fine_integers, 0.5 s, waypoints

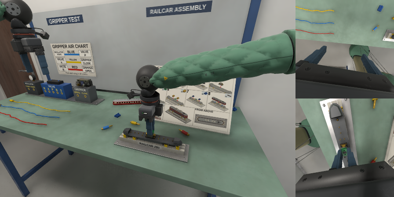R 554 39 76, 0 0 -100, 99 14 0, 16. L 453 506 298, 0 0 -100, 0 -100 0, 110. Base. Camera 156 -158 405, 81 42 -40, 45 -89 -3
55394,3896,7638,20627,23666,-21,1562,45343,50575,29834,31391,12,-40,11000,0,0,0

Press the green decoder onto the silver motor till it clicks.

55394,3896,7238,20632,23663,-14,787,45340,50545,29862,31403,9,-20,11000,-7,47,1
